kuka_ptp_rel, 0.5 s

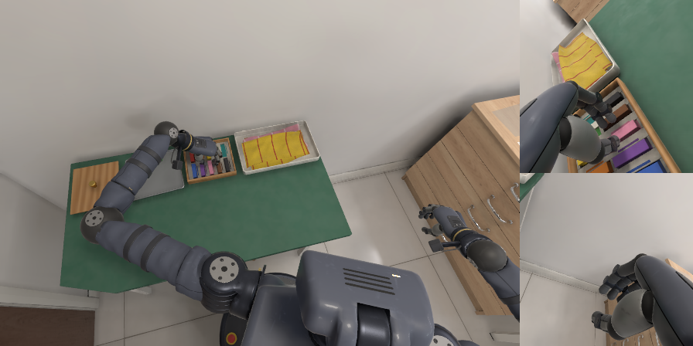R joints 86 91 -82 137 -115 54 -140, 442 -300 111, 17 4 -99, 95 25 17, 25, tips 15 27 125, 21 67 125, 4 67 125, -12 67 121, -28 69 109. L joints 67 88 -69 93 120 -66 -63, 457 448 52, 3 2 -100, -49 87 0, 17, tips 15 -31 124, 24 -63 125, 6 -63 126, -10 -41 61, -22 -39 56. Torso joints 529. Base. Camera 20 145 924, 46 11 -88, 30 -95 3

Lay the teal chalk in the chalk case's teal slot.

L: PTP_REL {A1 0.60, A2 0.06, A3 0.79, A4 0.06, A5 -0.17, A6 -1.19, A7 0.77}
L: GRIP(17.0)
L: SET_ring({ring_x 0.1, ring_y 0.1, ring_z 3.3})
L: SET_little({little_x 0.5, little_y 0.8, little_z 1.6})
